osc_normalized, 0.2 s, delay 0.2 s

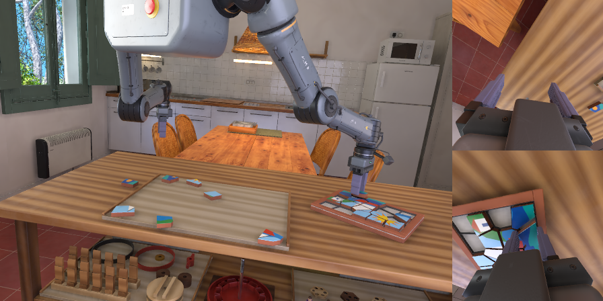R 590 -364 55, -1 0 -100, 100 -6 -1, 39. L 389 495 133, 0 0 -100, -57 -82 0, 94. Base. Camera -558 -682 423, 75 62 -23, 65 -76 7

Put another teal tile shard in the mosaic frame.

[0.000, 0.001, -0.020, 0.000, 0.000, 0.000, 0.24, 0.000, 0.000, 0.000, 0.000, 0.000, 0.000, -1.00, 0.000, 0.000, 0.000]
